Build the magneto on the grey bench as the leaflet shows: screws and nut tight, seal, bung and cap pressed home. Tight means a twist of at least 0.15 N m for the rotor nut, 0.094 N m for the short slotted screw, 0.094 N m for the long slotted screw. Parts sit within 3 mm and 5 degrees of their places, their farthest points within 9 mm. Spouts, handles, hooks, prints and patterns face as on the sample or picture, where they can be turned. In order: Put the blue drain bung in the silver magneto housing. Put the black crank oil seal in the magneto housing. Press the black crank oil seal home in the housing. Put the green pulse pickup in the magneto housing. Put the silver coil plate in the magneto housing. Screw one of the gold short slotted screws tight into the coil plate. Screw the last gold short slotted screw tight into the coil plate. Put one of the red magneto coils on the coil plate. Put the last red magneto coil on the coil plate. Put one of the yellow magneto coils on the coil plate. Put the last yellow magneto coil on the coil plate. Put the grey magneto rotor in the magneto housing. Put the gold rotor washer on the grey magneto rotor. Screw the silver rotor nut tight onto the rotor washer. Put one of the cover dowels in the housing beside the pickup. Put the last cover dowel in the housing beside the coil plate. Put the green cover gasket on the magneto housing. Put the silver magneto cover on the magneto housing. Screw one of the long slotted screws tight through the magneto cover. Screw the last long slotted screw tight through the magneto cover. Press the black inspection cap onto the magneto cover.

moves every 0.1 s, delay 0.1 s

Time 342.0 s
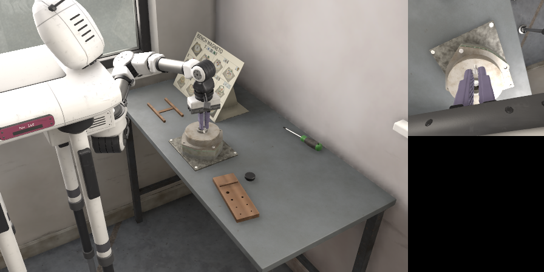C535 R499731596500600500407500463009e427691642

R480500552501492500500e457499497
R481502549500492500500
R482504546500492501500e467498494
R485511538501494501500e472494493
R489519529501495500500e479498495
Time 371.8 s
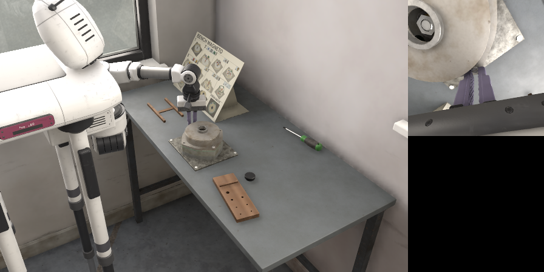C535 R488751628500600501400500501009e400702642

R501500499500504500504
R499500499500484500500
R498500499500462500500
R497501500500446500500
R497500500500438500500
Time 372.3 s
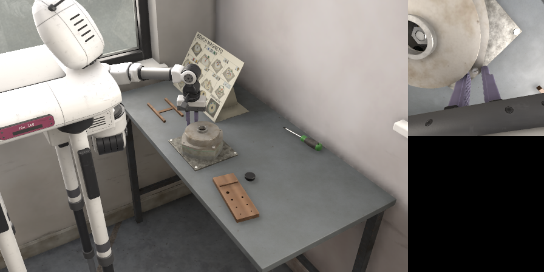C535 R488751628500600501400500498015e400703642

R497499499500437500500
R497499498500437500500
R498500497500439500500
R498500498500454500500
R499500499500471499500
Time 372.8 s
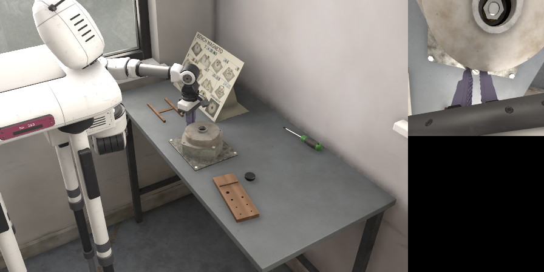C535 R486751627499600501455500410013e398695640

R500500500500487499500
R500500500500496500500
hold
hold
R501500500500510500487
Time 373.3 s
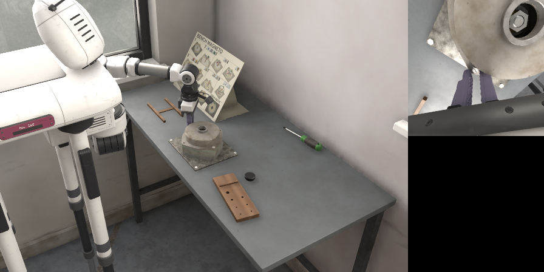C535 R486751627500600501481501402013e397693640

R502500501500523500500
R502500502500540500500
R502500502500554500500
R502500502500561500500
R503500502500563500500
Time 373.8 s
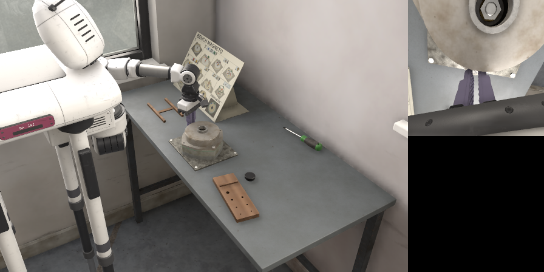C535 R487751627500600501435500424009e398697641

R504500502500563500500
R504500501500560500500
R503500501500546500500
R502500500500527500510
R501500500501503500504
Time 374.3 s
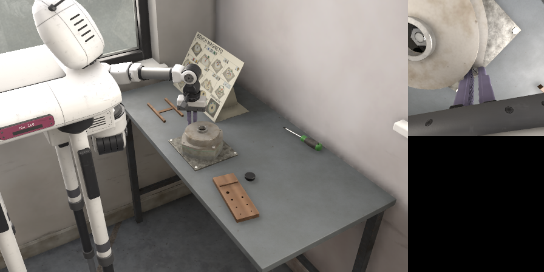C535 R488751628500600500401500516009e400704642

R500500501501483500500
R498500500500461500500
R497500500500446500500
R496500499500438500500
R497500498500437499500
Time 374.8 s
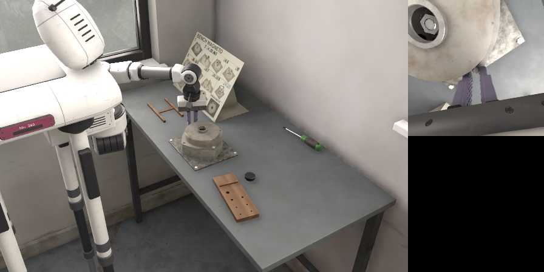C535 R488751628499600501403500477013e400701642

R498500498500437499500e496487496
R498500498500440500500
R498500498500454500500
R499500498500473500487
R502500499500497500500
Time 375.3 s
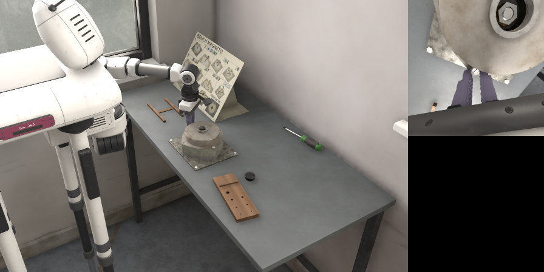C535 R486751627500600501469501405013e397694640

R503500500500517500500
R502500502500539500500
R502500502500554500500
R503500502500562500500
R503500502500563500500
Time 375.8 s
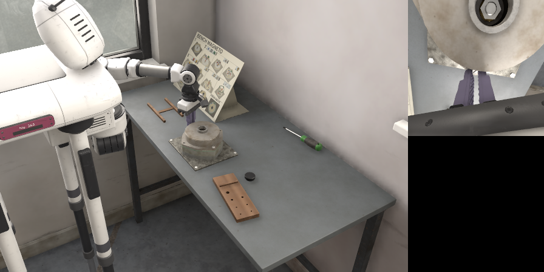C535 R487751627500600501435500424009e398697641

R504500501500563500500
R504500501500560500500
R503500500500546500500
R502500500500527500510
R501500500500504500504
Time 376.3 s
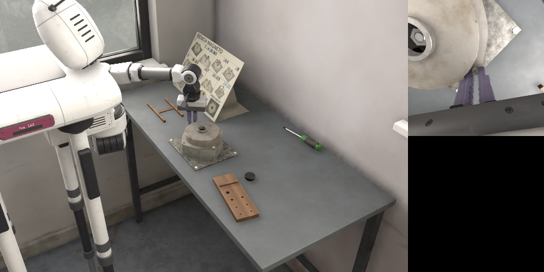C535 R488751628500600501401500516009e400703642

R500500500500483500500
R499500500500461500500
R498500500500445500500e496491498
R496500500500438500500
R496500499500437500500
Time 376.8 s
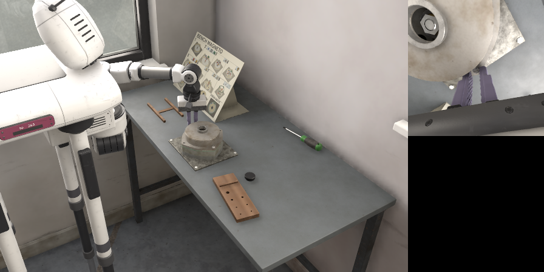C535 R488751628500600500403500477013e400701642

R497500497501437500500
R498500497501439500500
R499500498500454500500
R500500499500471499500
R502500499500487499500
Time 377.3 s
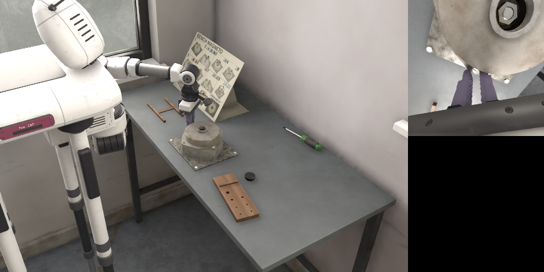C535 R486751627499600501469501405013e398694640

hold
hold
R501500500500500500500
R500500500500501500487
R500500500500510500500
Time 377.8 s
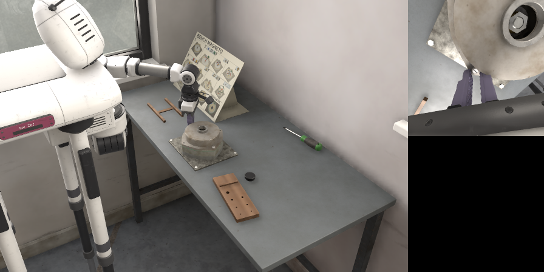C535 R486751627500600501480501402013e398693640

R501500501500522500500
R501500502500540500500
R502500503500554500500
R503500502500561500500
R503500502500563500500
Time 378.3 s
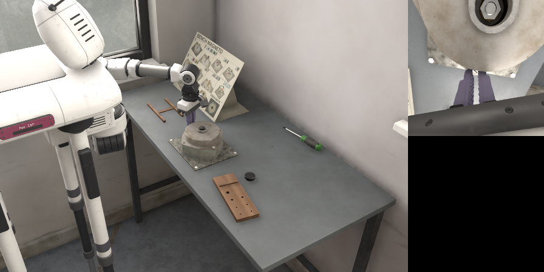C535 R487751627500600501435500424009e398697641

R504500501500563500500
R504500501500560500500
R504500500500546500500
R503500500500527500510
R501500500500503500504
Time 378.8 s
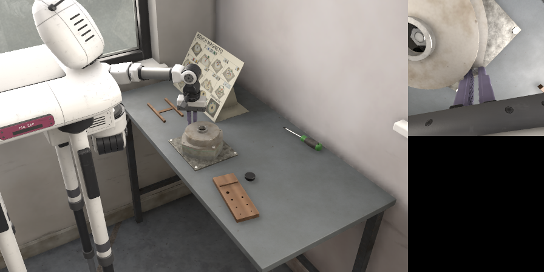C535 R488751628500600500401500516009e400704642

R500500501501483500500
R499500500501461500500
R497500500500446500500e495493498
R496500499500438500500
R497500498500437500500
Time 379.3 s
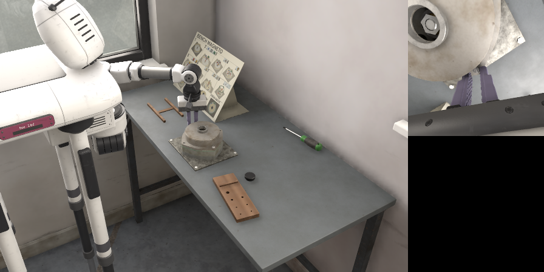C535 R488751628500600501403500477013e400701642

R498500497500437500500
R498500498500440499500
R498500498500454500500
R499500499500473500487
R500500500500497500500
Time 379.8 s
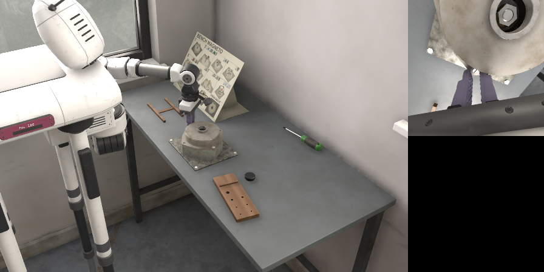C535 R486751627500600500469500405013e398695640

R500500501500517500500
R501500502500539500500
R502500503500554500500
R503500503500561500500
R503500502500563500500
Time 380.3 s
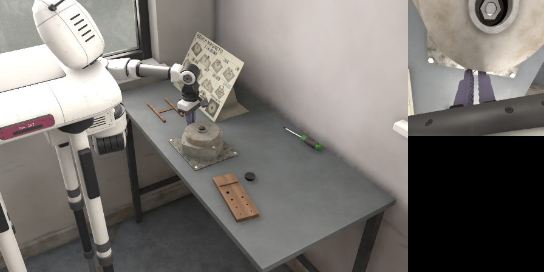C535 R487751627500600500435500424009e398697641

R504500502500563500500
R504500501500560500500
R504500501500546500500
R503500500500528500510
R502500500501509499504
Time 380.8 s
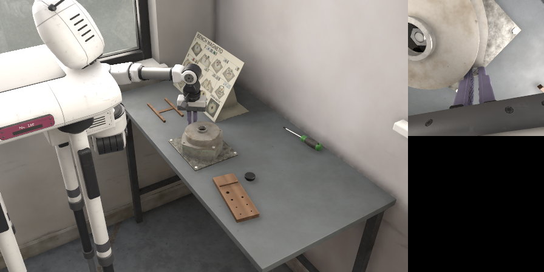C535 R488751628499600500401499516009e401704642

R501500500501492499500
R499500500501468500500
R498500500500449500500
R497500499500439499500
R497500498500437499500
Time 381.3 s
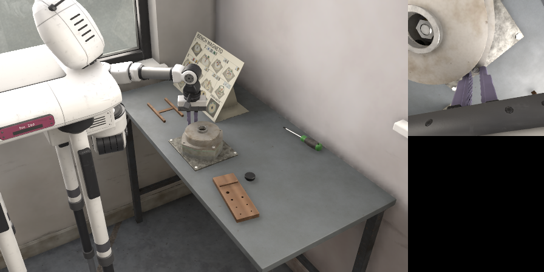C535 R488751628499600501401499487013e400702642

R498500497500436500500
R499500498500440500500
R500500499500458500500e499492498
R500500499500478500500
R502500499500492500500
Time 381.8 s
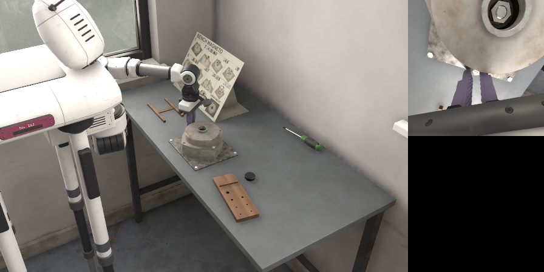C535 R486751627499600501459501409013e398695640

hold
hold
hold
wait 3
R499500500
hold
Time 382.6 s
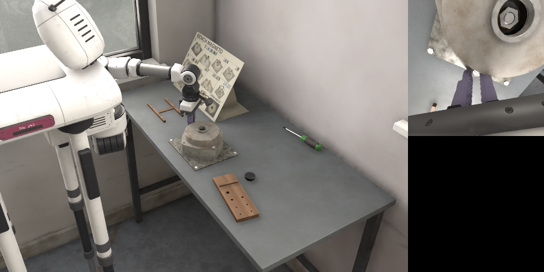C535 R487751627499600501465500406013e399695640

hold
hold
R500501500500500500487
hold
hold
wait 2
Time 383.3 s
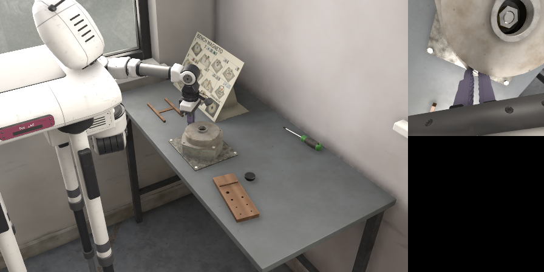C535 R487751627500600501465501406009e398695640

hold
R500501500500501500500
R500501500500502500500
R501501501500516500500
R501501501500538500500
R502501502500554500500
R502501502500559500500
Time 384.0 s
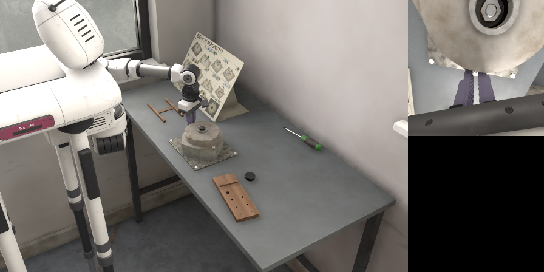C535 R487751627500600501435500424009e399697641

R503501501500560500500
R503501501500561500500
R503500501500549500500
R502500501500527500500
R501500500500510500510
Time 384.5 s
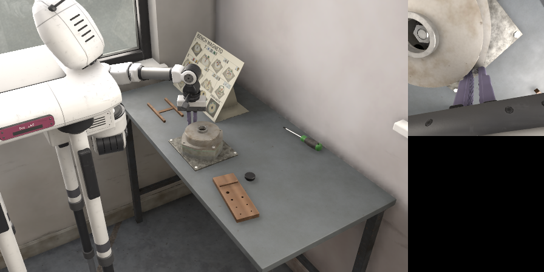C535 R488751628500600500400500508009e400703642

R501501500501503500504
hold
hold
hold
hold
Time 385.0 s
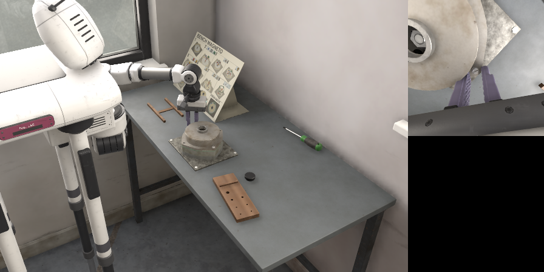C535 R488751628500600501401500513017e400704642

hold
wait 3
R499498499500476500500
R498495499500452500500
R497495499500441500500
R497498499500445500487
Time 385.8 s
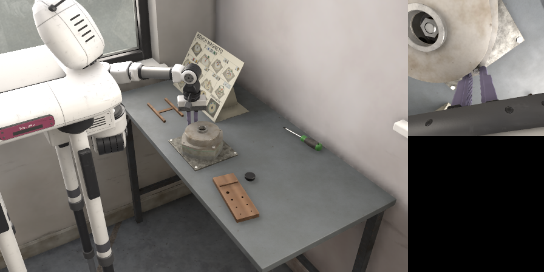C535 R488750627500600501402500481013e400701642

R498500499500463499500
R500500500500483500500
R500500500500495500500
R500502500
R500506500
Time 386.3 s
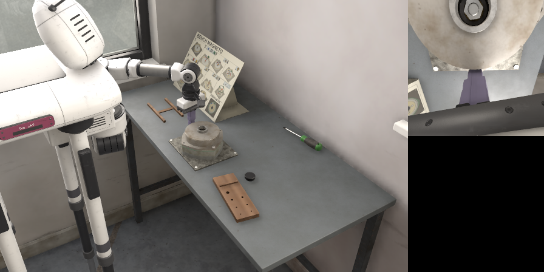C535 R487750627500600501427500432000e399697641

R500509500
R500512500
R500516500500504500500
R501517500500523501500
R502517501500545502500
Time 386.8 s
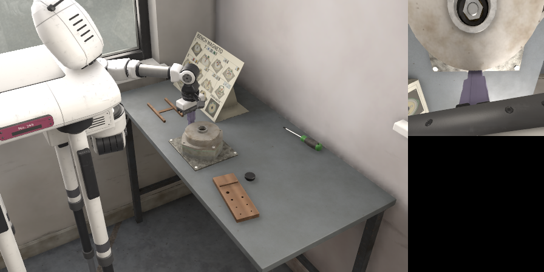C535 R487750627501600501426502433000e398698641

R502517501499558502500
R502516501499557501500
R501511501500537501500
R501505501500516501500
R501499502
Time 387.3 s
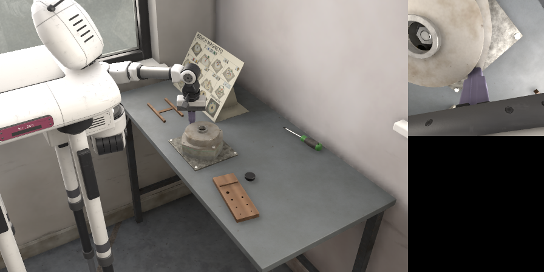C535 R488750627500600500400500505000e400702642

R501495502501501500513
R500492501
R500493500
R500497500
hold
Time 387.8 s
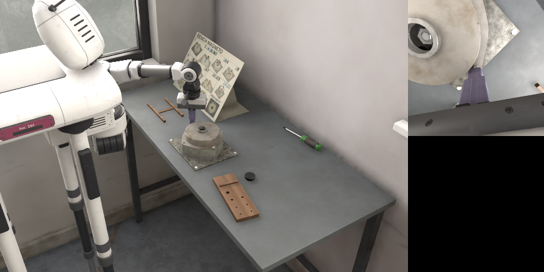C535 R488748627500600501400500509000e400701642

hold
hold
hold
R499499501500494500500
R499497501500487500500
R498495501500479500500
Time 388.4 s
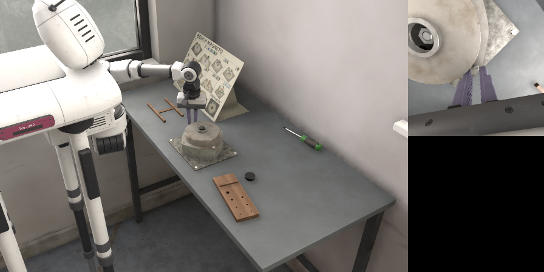C535 R488748627500600501400500506013e400700642

R499491500500476500500e499494499
R504479495499484500500e505488499
R511468488e514483500
R522471475500502500500
R531482463500505500536
